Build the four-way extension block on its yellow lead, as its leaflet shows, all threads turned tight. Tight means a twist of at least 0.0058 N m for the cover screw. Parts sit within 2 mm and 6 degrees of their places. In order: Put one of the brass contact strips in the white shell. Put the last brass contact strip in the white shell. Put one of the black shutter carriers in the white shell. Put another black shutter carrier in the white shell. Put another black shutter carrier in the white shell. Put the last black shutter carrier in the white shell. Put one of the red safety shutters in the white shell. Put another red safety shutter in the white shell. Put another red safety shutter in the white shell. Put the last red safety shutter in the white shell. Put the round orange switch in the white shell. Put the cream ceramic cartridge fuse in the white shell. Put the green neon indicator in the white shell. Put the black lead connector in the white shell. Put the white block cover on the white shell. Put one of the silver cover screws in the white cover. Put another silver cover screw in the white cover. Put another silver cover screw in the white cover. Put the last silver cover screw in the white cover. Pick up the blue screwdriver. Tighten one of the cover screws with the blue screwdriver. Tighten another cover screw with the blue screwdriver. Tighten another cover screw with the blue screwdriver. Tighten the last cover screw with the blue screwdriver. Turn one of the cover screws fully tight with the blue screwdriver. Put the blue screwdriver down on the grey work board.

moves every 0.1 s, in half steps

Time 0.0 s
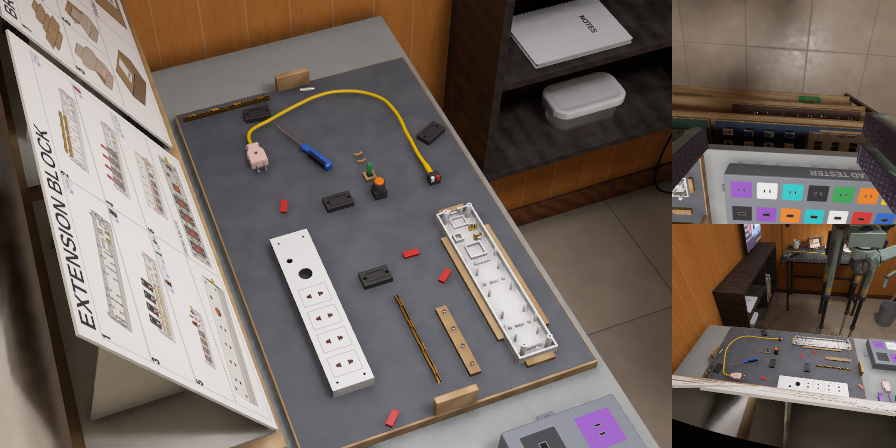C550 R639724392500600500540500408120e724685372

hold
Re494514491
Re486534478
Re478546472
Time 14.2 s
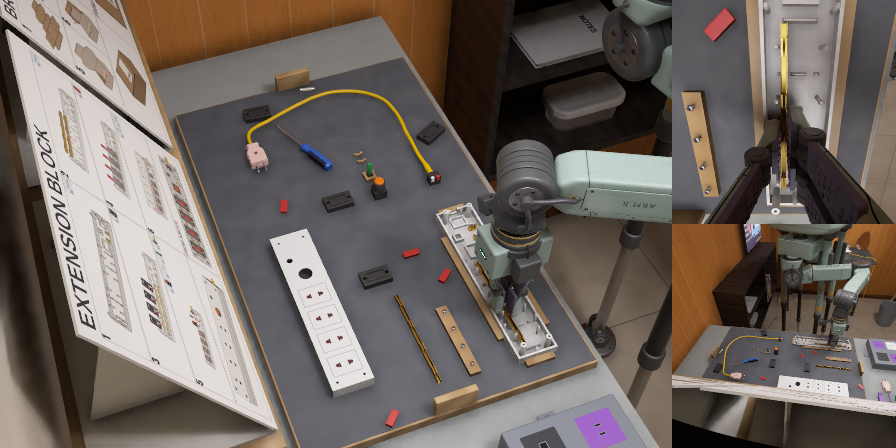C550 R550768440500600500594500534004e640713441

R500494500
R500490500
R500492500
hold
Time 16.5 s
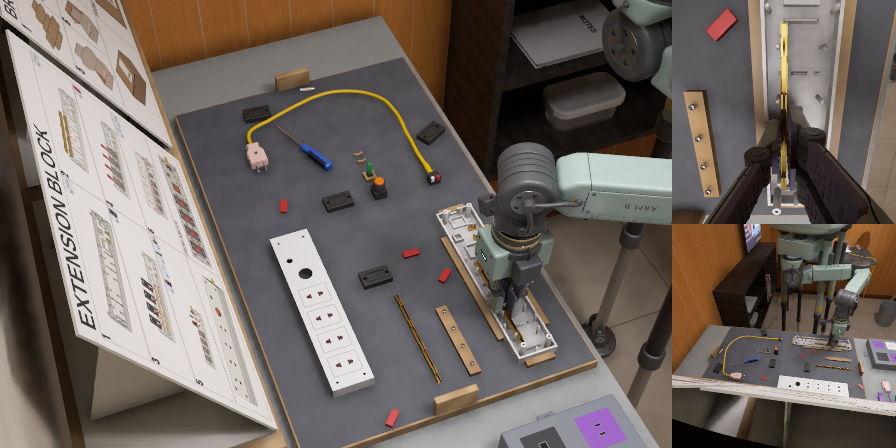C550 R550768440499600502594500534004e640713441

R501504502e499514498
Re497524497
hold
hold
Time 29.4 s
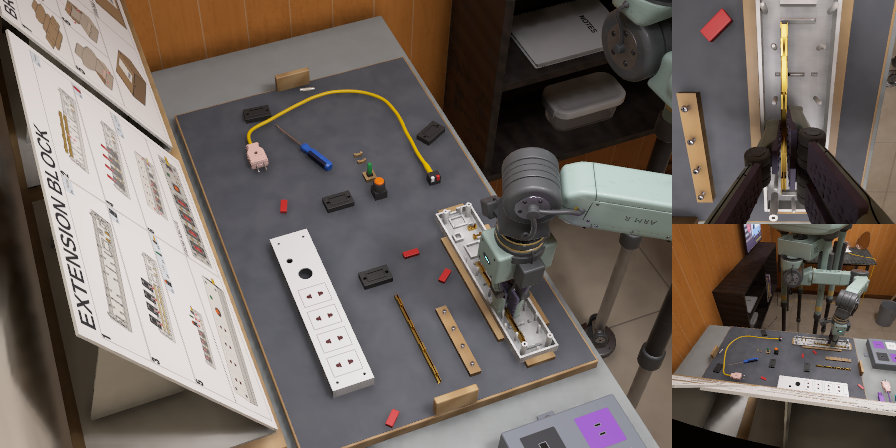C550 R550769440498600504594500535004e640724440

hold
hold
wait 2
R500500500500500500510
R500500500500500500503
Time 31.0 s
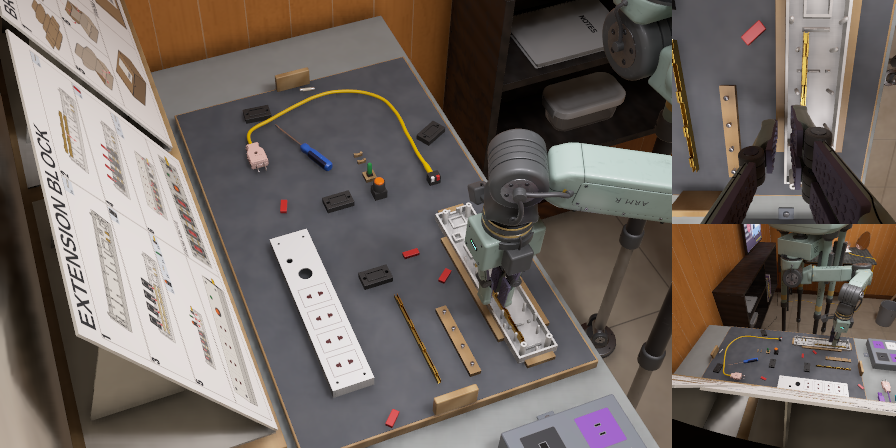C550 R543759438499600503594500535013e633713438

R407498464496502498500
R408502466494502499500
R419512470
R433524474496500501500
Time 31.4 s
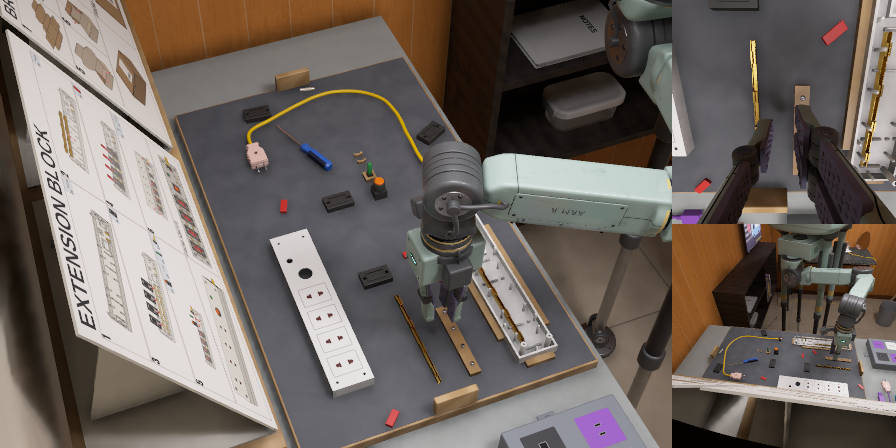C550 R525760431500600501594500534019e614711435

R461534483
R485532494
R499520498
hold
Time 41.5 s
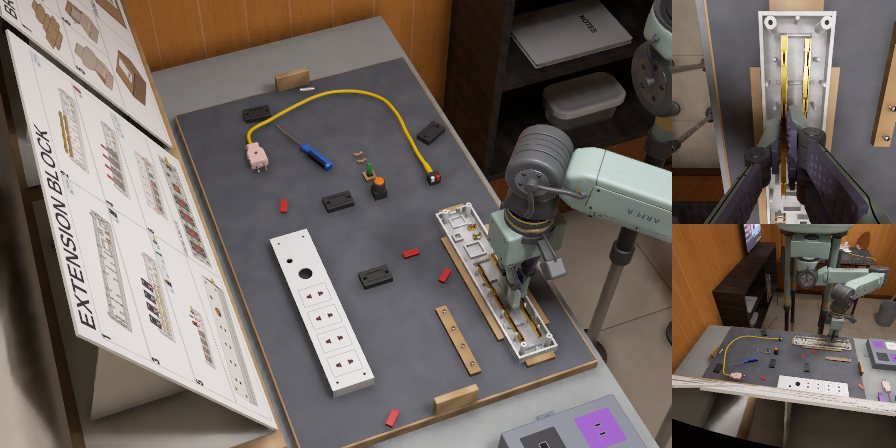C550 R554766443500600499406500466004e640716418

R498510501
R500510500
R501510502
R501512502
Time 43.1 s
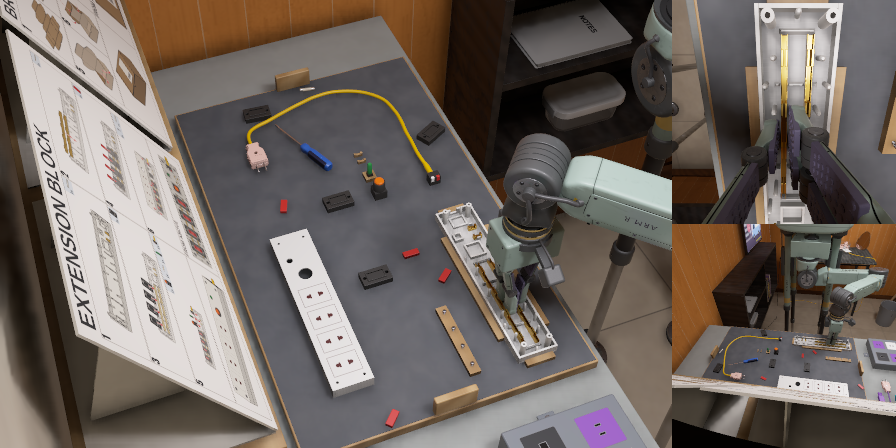C550 R554770444500600500406500466008e640717418

hold
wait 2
R500482500
R496464501500500500507
R477452506
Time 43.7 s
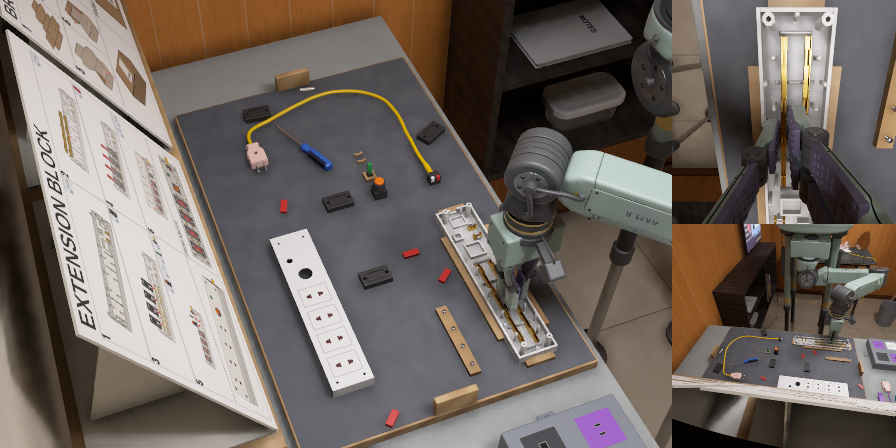C550 R554766444500600499406500466008e640715418

R453452511500500500518
R425466516
R406486521500500500519
R394498524
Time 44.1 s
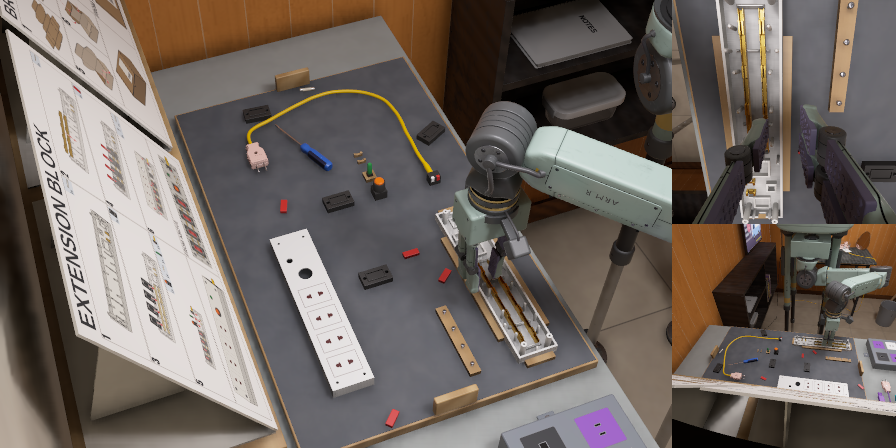C550 R540759447500600500406500466030e624709416

R396500524500500500520
R397500526e392496506
R397500526501500502514e396502511
R404508523
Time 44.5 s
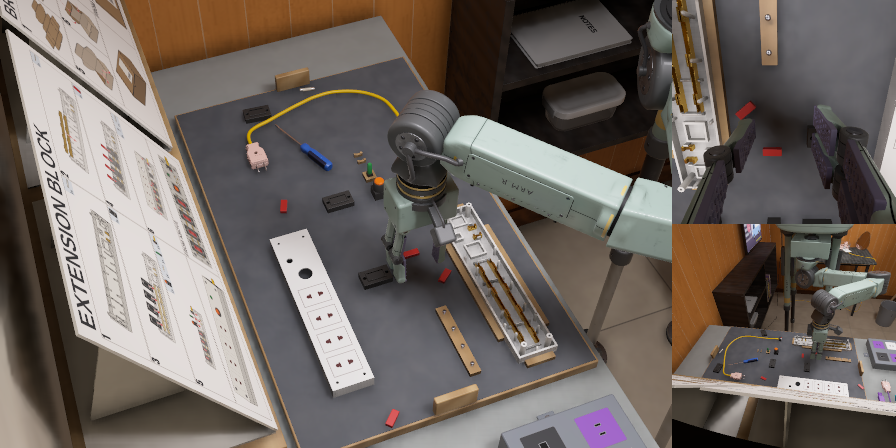C550 R518759452501600500406501466053e600708418

R418516519
R449528511
R476536504
R496526499
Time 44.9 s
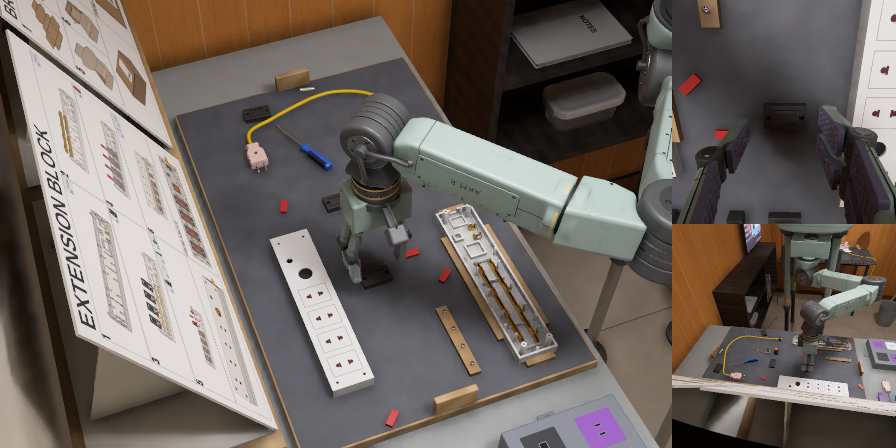C550 R506763455501600500406501466059e589710420

hold
hold
hold
R499508498
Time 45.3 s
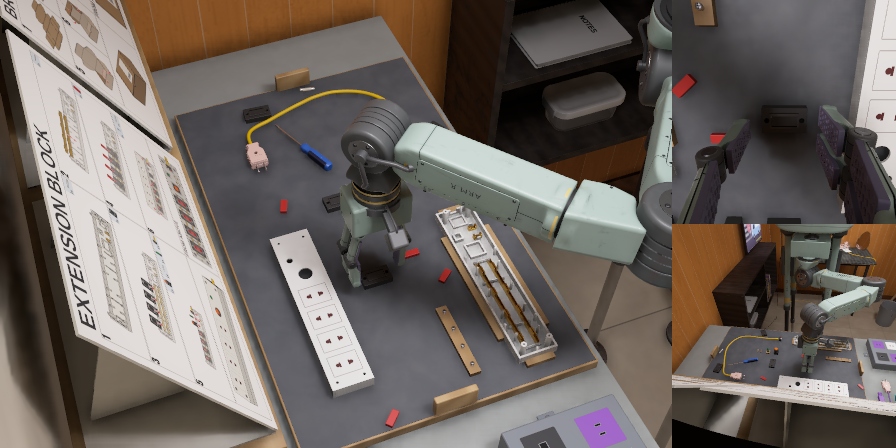C550 R506765455500600500406500466059e589710420

R499516498501500502500
R502522499
R502520499
R500512500
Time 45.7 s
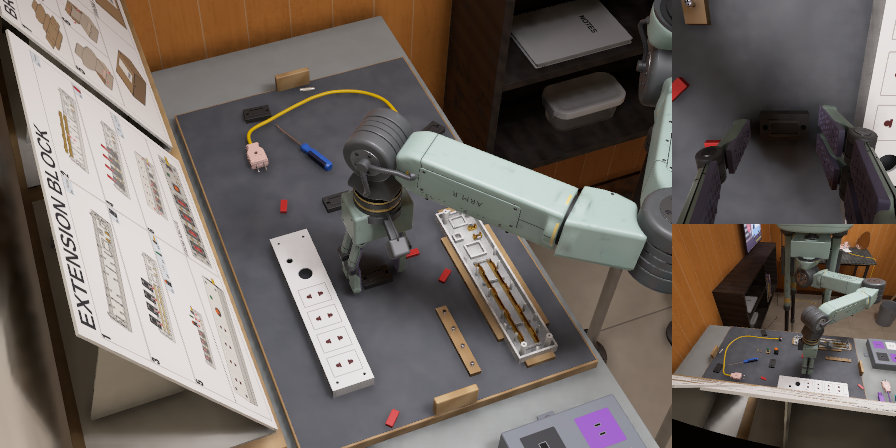C550 R506768455499600500406500466059e590712419

hold
R500500500
R500500500500500500480
hold
hold
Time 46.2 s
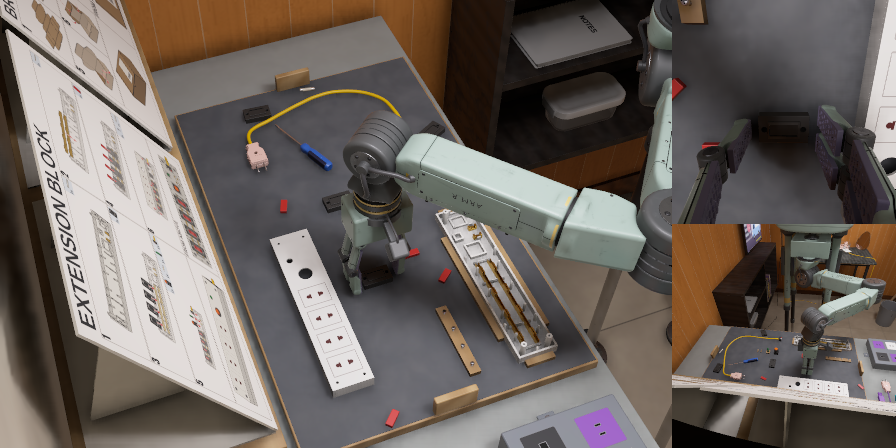C550 R506769455499600500406500466054e590712419

hold
hold
hold
hold
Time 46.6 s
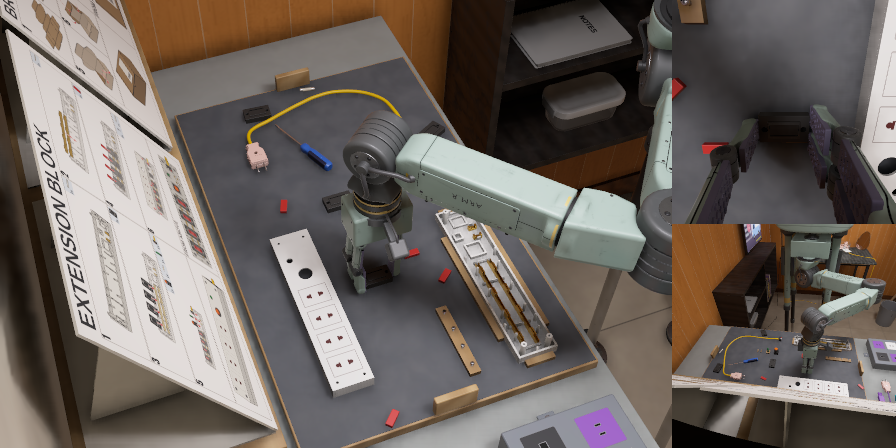C550 R506769455499600500406500466043e590712419

R500500500500500500493
R500500500500500500504
hold
hold
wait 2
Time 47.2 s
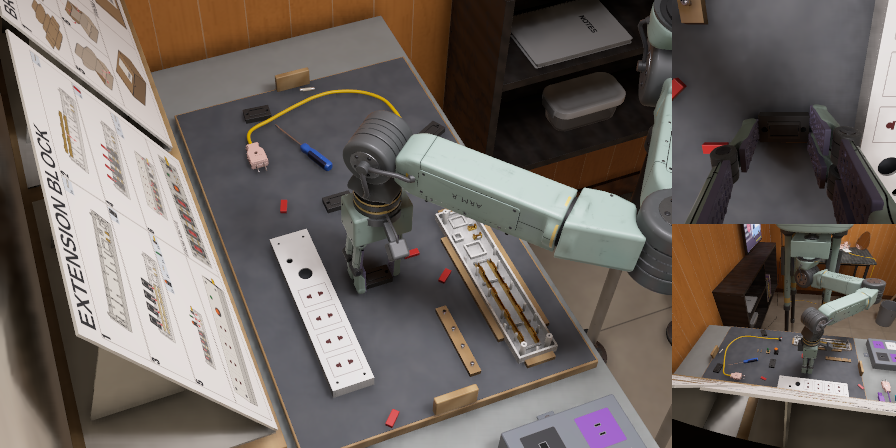C550 R506769455499600500406500466043e590712419

R500484500
R504466499
R516448492
R532440483
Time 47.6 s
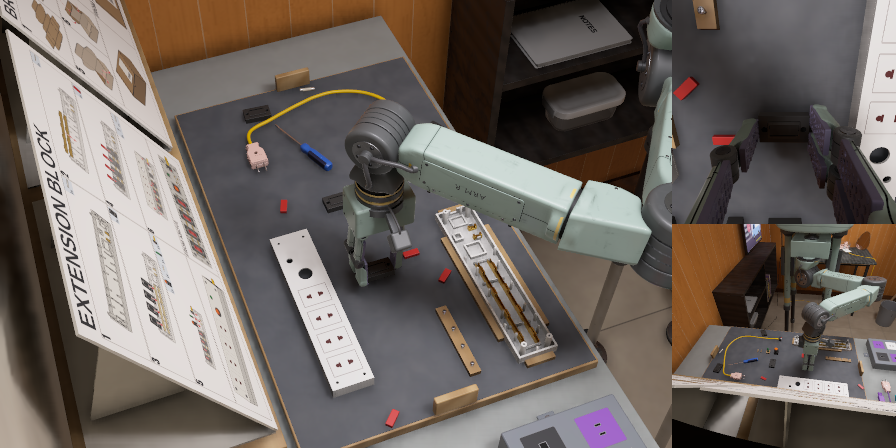C550 R508763454499600500406499466043e591709419

R560456470
R579480459e584500485
R592494453e596512485
R592496453
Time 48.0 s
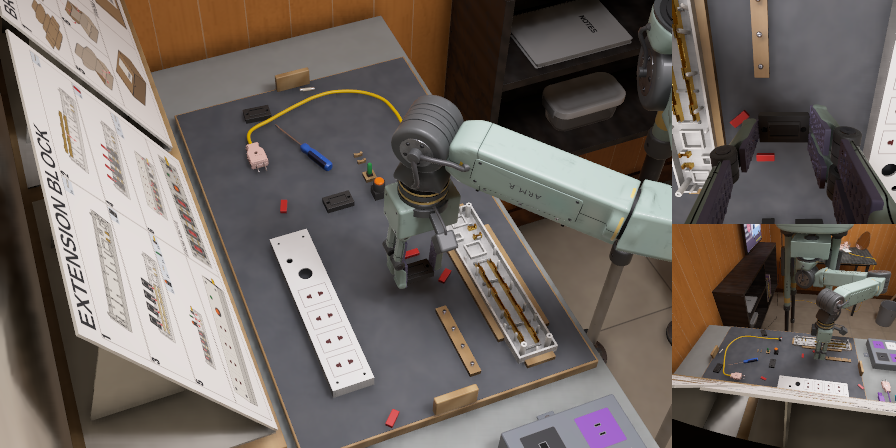C550 R522757446499600500406499466043e607708417

R594496454
R594498454
R592496453
R590496453e602480521
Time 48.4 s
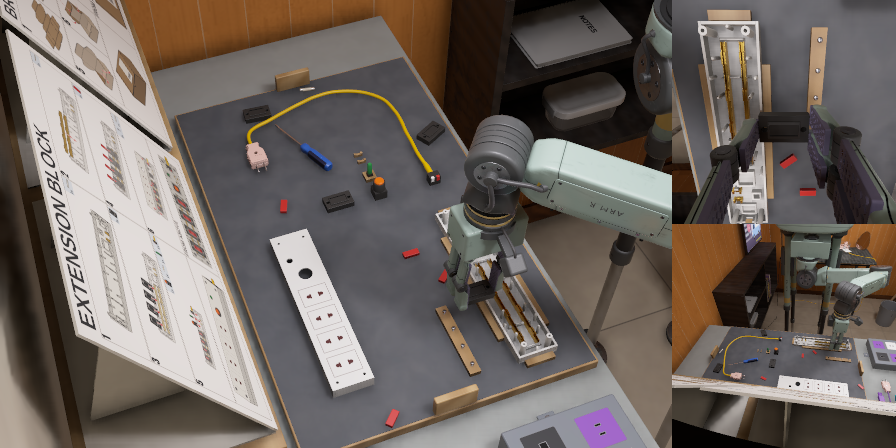C550 R542756436499600500406499466043e630710417

R583504458499500498500e593476526
R574512463
R547524476
R520530489
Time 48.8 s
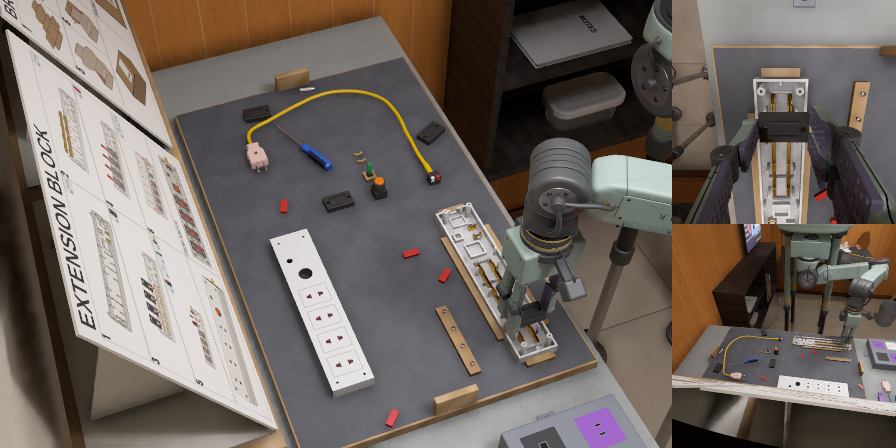C550 R557758429499600500406499466043e647708421

R502522499
hold
R500502500
hold
hold
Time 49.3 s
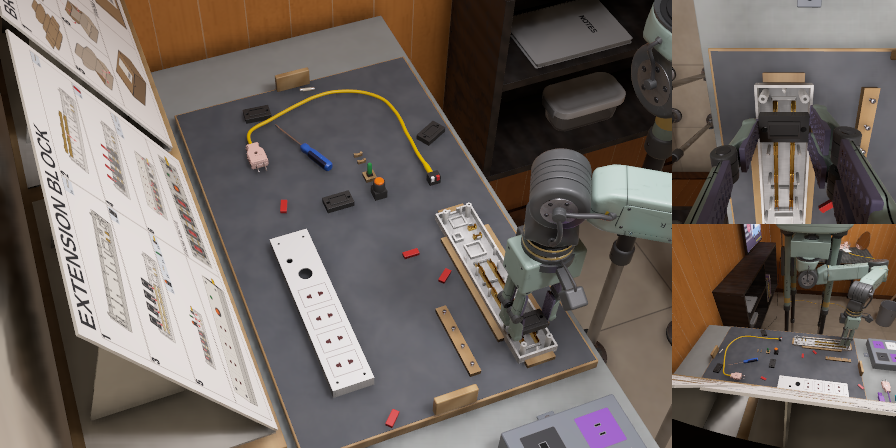C550 R557761429500600500406500466043e647710421

R500504500
R500508500
R500510500
R500508500
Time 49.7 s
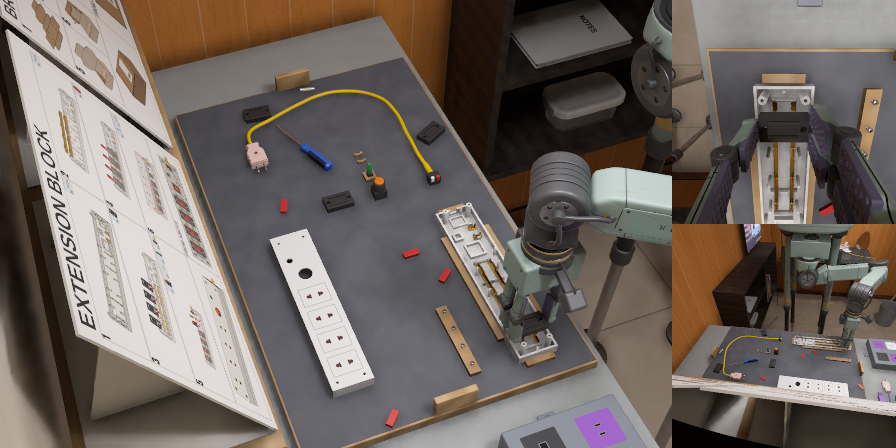C550 R557762429500600500406500466043e647710421

R500508500
R500510500
R500512500
R500510500
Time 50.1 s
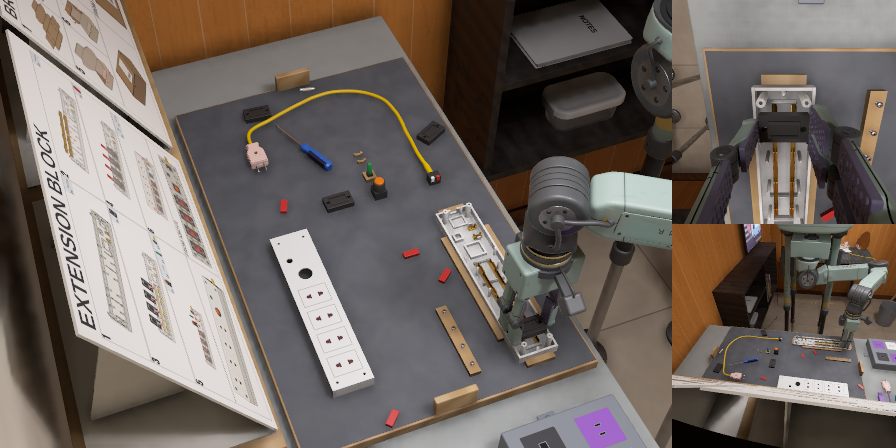C550 R557764429500600500406500466043e647711421

R500510500
R500508500
hold
hold
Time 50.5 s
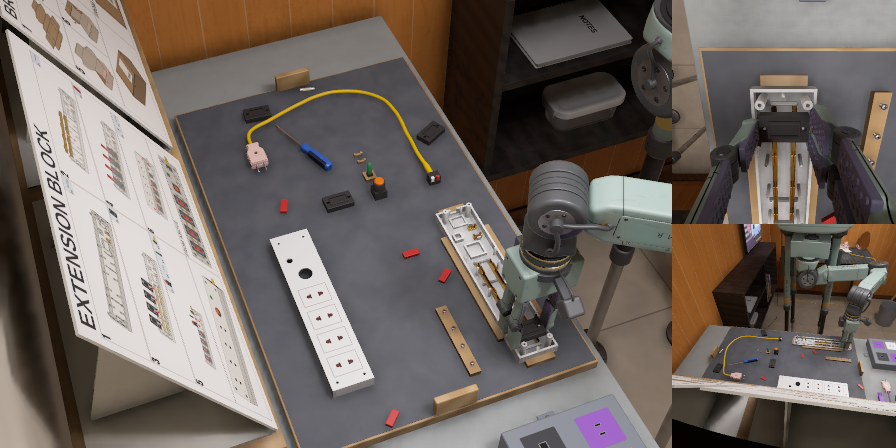C550 R557766429500600500406500466043e647712421

R500500500500500500510
R500500500500500500505
hold
hold
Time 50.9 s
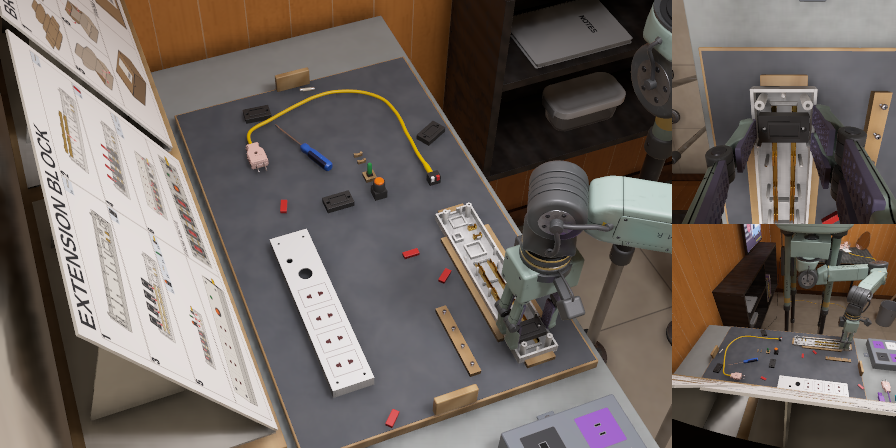C550 R557766429500600500406500466048e647712421

hold
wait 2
R500482500500502500500
R495466504500508500500
R474464523500534500500
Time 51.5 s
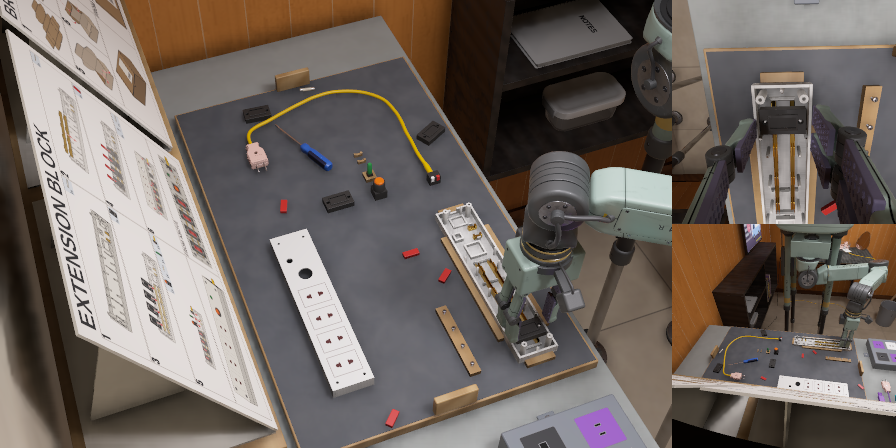C550 R556761429500600500405500470048e647710421

R452474545500564500500
R438486561500586500500e423508477
R433496566500596500500e408516478
R430500569500598500500
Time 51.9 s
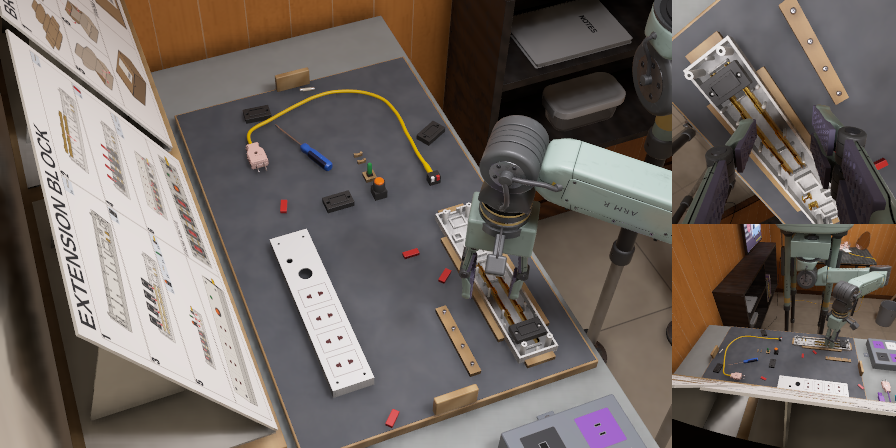C550 R543759442500600500405500531048e632711417

R428500568500598500506
R428500568500600500500
R428500568500600500500
R430500569501598502500e408486507
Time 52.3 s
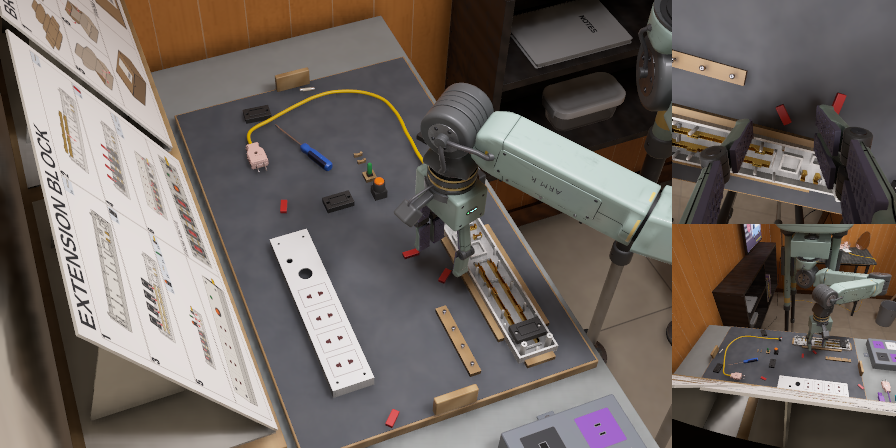C550 R528759457500600500449500586054e610712416

R430500569501598502505e408476516
R430498568501600502500e407492518
R431500565500598500500
R431500565500596500500
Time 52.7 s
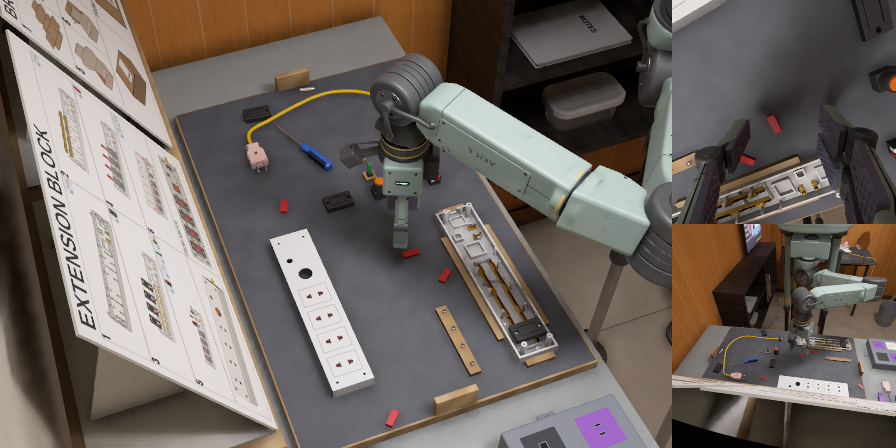C550 R514759471501600500518500598059e590710420

R428500570500600500500
R430500568503598501500
R430502568503598501500
R436508561501592502500
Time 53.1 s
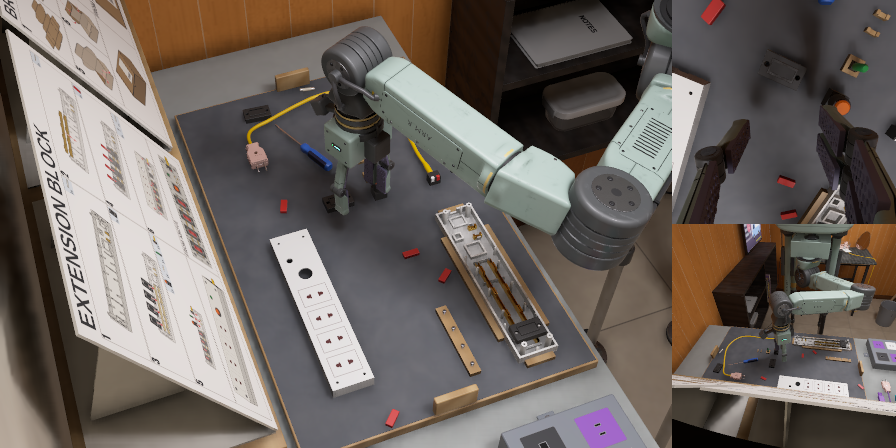C550 R499759485501600500578499563059e571712428

R441514557501584502500
R463526535501554502500
R486534515501522502500
R499524503
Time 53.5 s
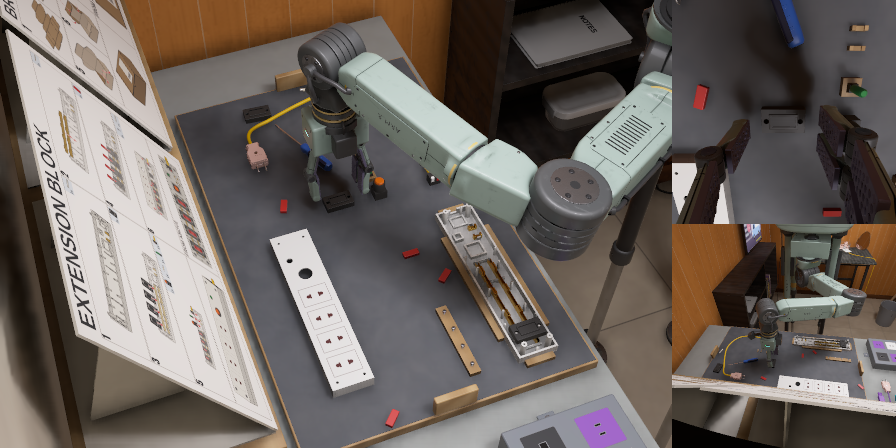C550 R493764492501600500594499534059e561715434

R500508500
hold
R500500500500500500500
R499502498
R501508497
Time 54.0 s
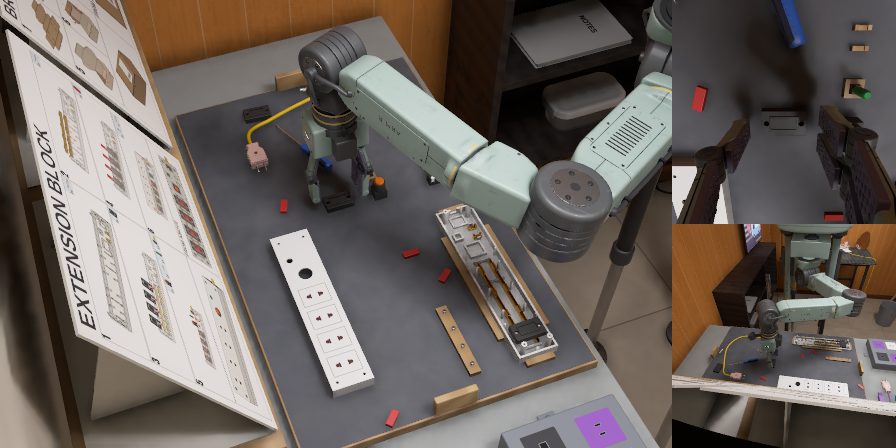C550 R493765491500600500594500535059e561715434

R501516497498500501500
R502520499
R500520500
hold
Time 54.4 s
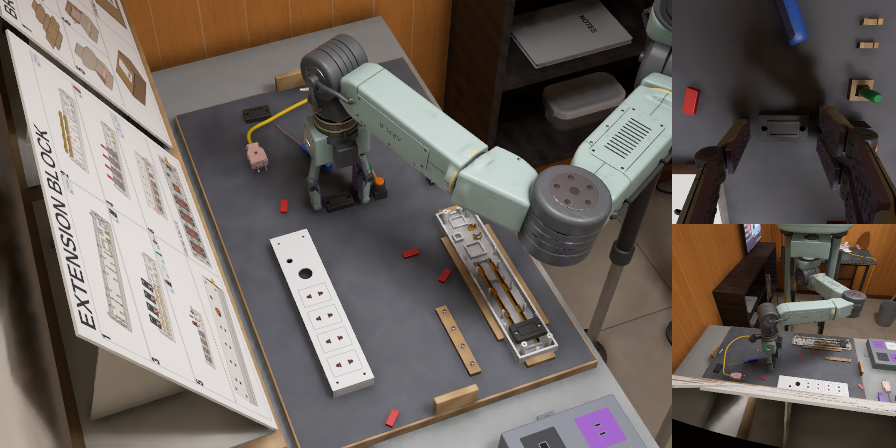C550 R493769491500600499594500534059e562717433

hold
R500500500
R500500500500500500480
hold
hold
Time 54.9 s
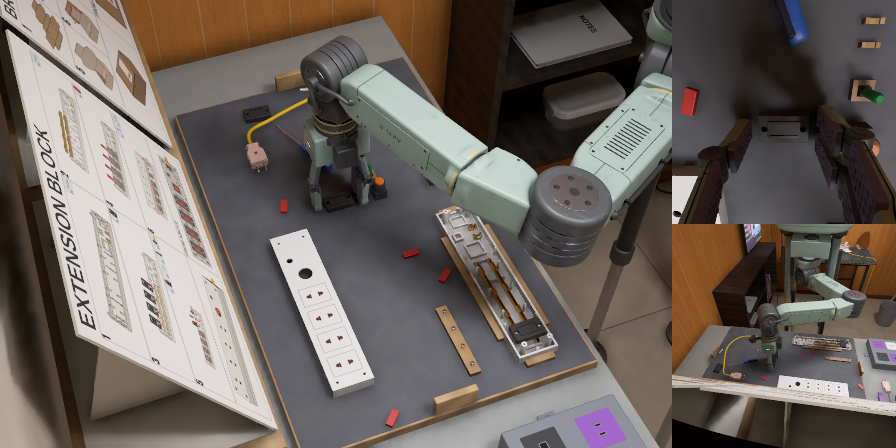C550 R493769491500600499594500534053e562717433

hold
hold
R500500500500500500493
hold
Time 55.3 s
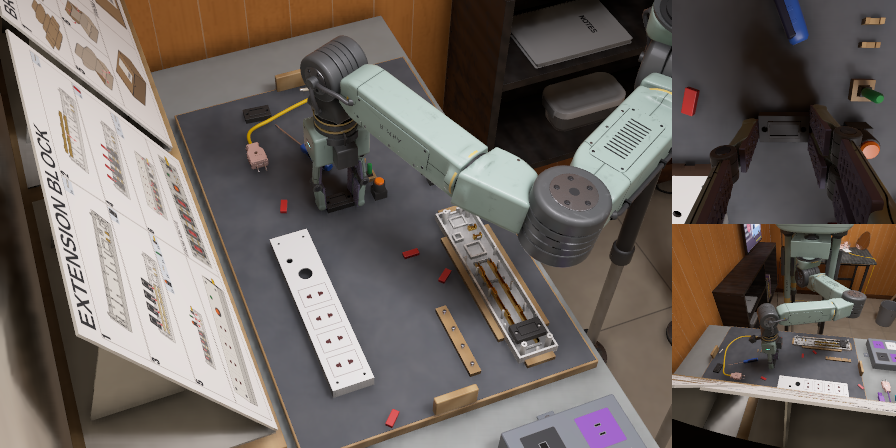C550 R493769491500600499594500534043e562717433

hold
hold
hold
R500484500
R501466497
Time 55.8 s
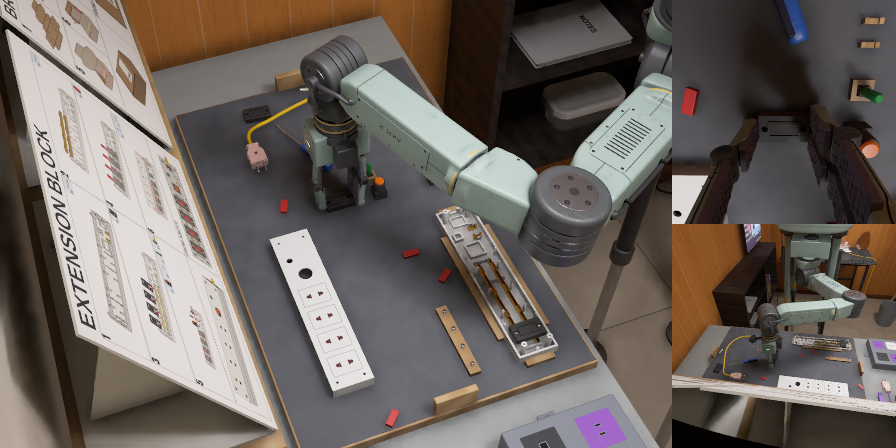C550 R493768491500600499594500534043e562717433

R513446487
R529442474e532460483
R554456455e566456463
R572480438e582472456
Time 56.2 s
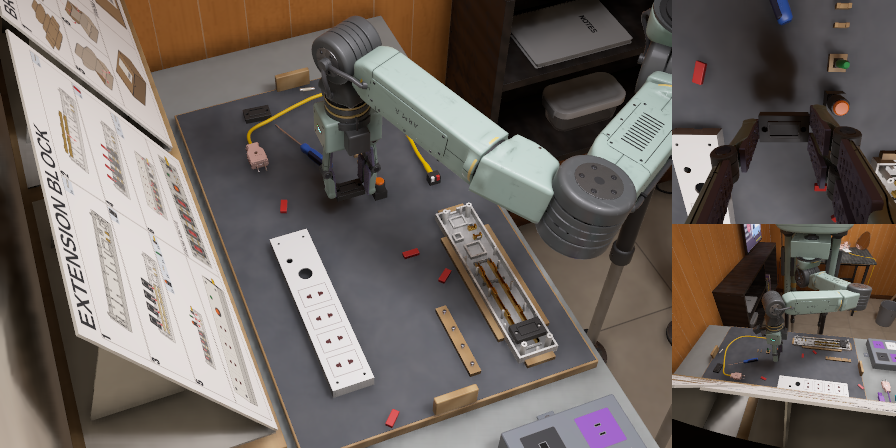C550 R499757486499600499594501534043e568709430

R580494431
R579498432
R579498432
R582498429
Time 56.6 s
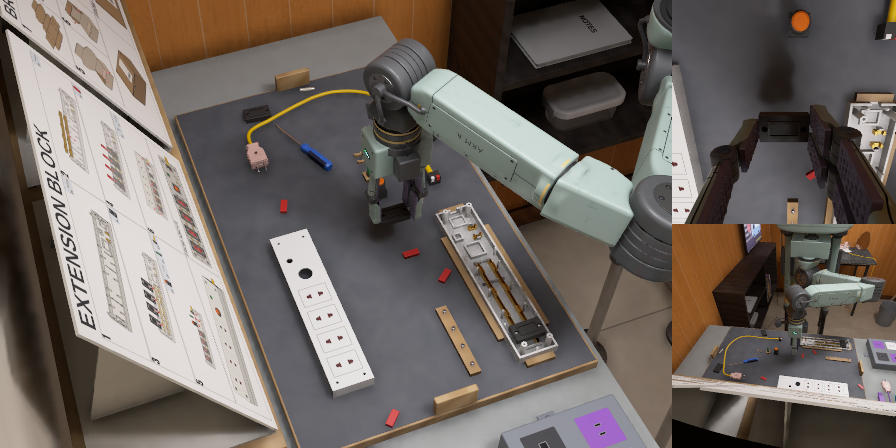C550 R515756472499600499594501534043e589709420

R582496429e608492477
R580496429e615478485
R579498432e611484493
R580498431e608506496
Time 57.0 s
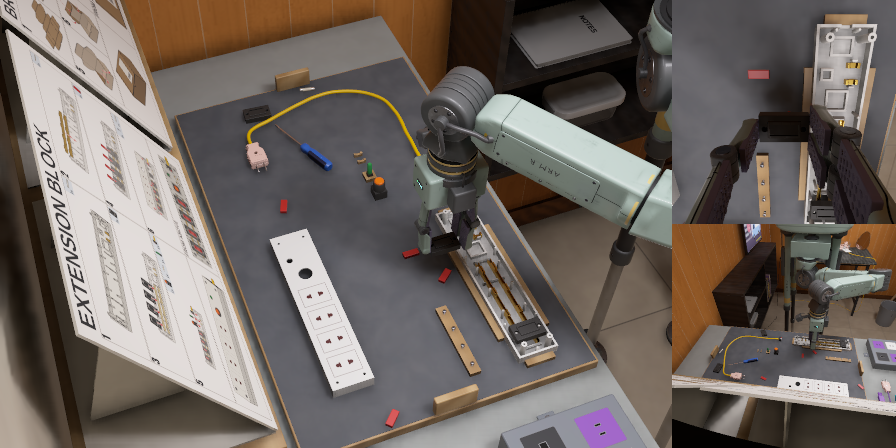C550 R532756457499600499594501534043e612707416

R580498429e608516500
R579498432e604512508
R574504436501500497500e599490518
R564512445e589484521
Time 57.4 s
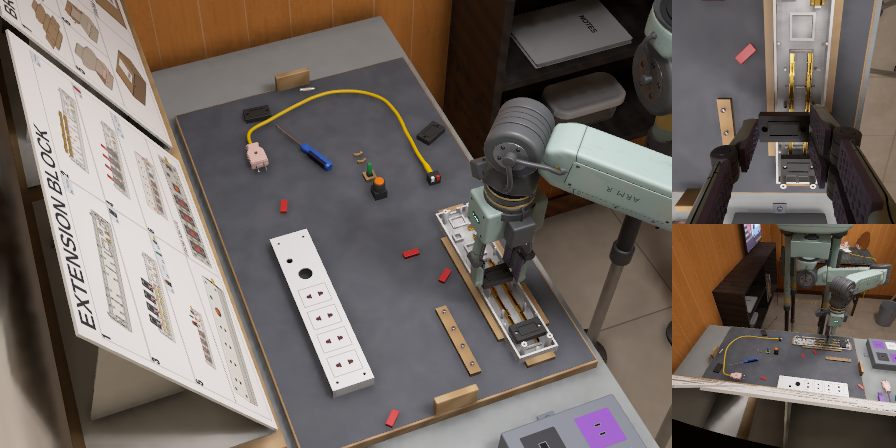C550 R548756443500600500594500534043e635708418

R539524466
R516530486
R503524497
hold
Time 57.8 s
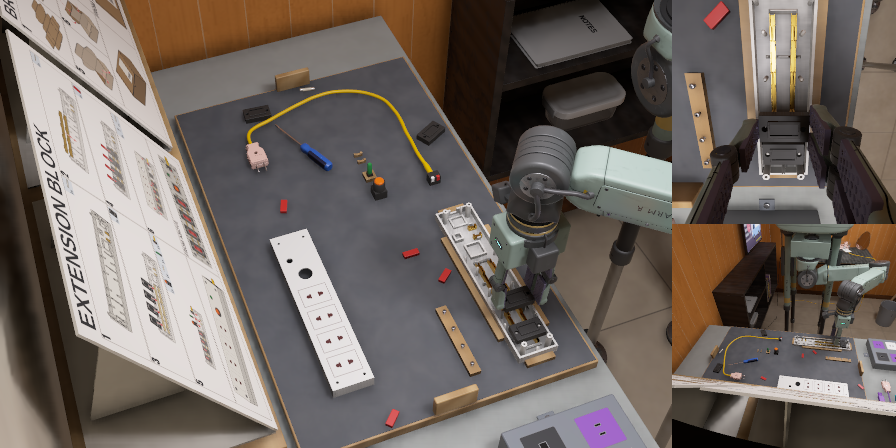C550 R554761438500600500594500534043e642709420

hold
hold
R498502501
R498506501
R500508500498498501500
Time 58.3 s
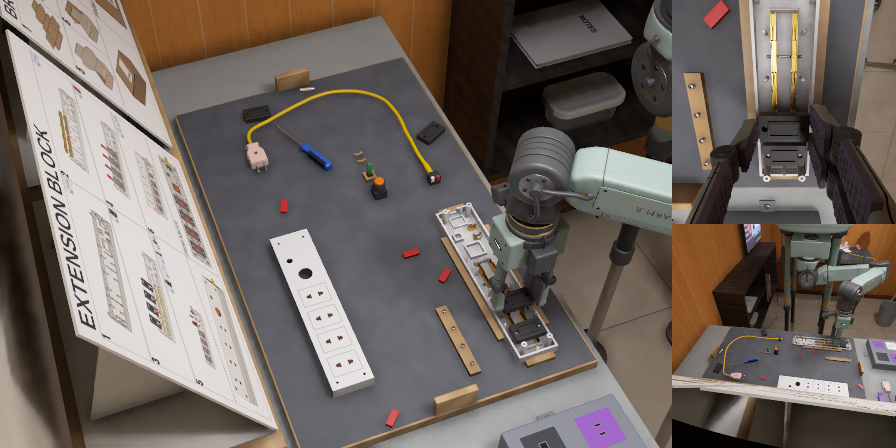C550 R554761438500600500594500534043e641710420

R501510502
R500510500
R500510500
R500510500
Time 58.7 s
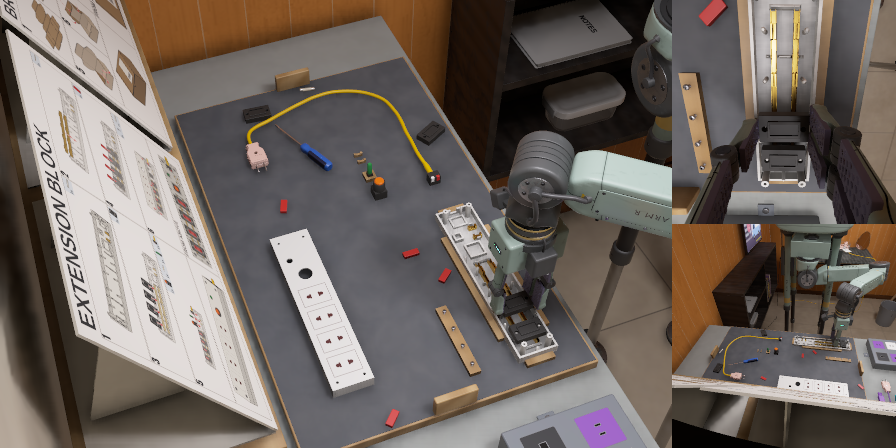C550 R554764438500600499594500535043e642710420

R500510500
R500508500
R500510500
R500508500
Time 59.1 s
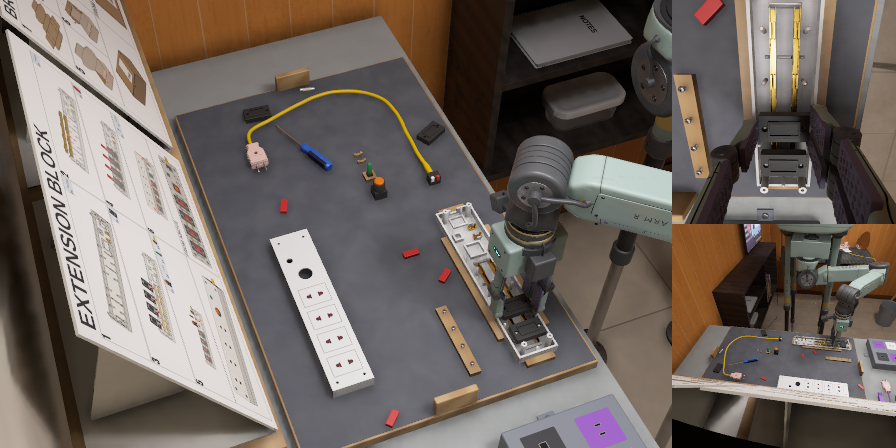C550 R554766438500600499594500535043e642711419

hold
R500500500
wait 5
R500500500500500500510
R500500500500500500506
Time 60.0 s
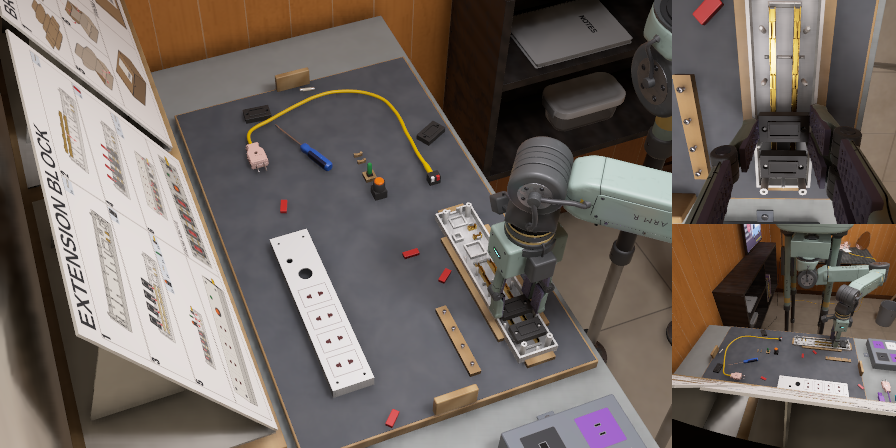C550 R554766438500600499594500535044e642711419

hold
hold
hold
hold
R498480501
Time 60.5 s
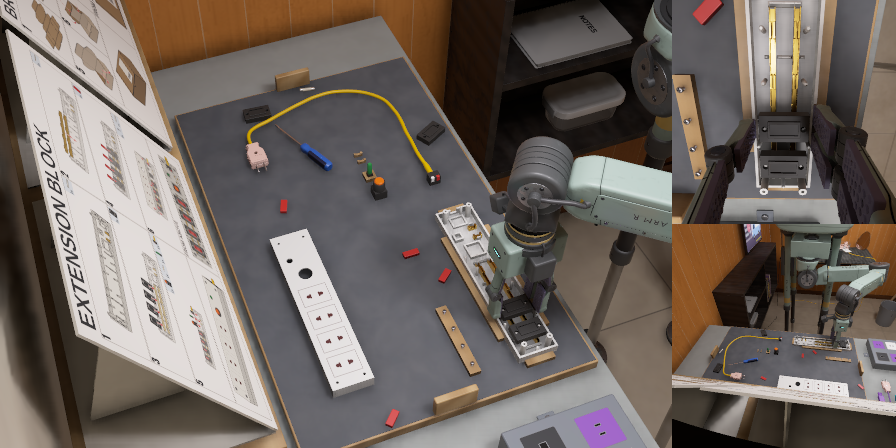C550 R554766438500600499594500535049e642711419

R494464506500494500500
R472462530500474500500
R449472555500452500500
R432486573500438500500
